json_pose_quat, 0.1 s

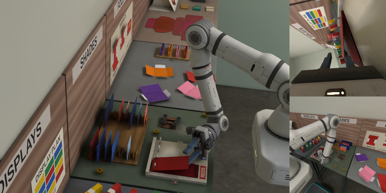R 405 84 68, 46 87 -16, -22 -6 -97, 40. Base. Camera 413 1366 1067, 11 -85 -51, -99 -16 5
{"arm": {"position": [0.405, 0.084, 0.068], "rotation": [0.641, -0.721, 0.243, -0.104], "gripper": 0.040}, "base": [0.000, 0.000, 0.000]}

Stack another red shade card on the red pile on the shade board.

{"arm": {"position": [0.397, 0.084, 0.069], "gripper": 0.070}}
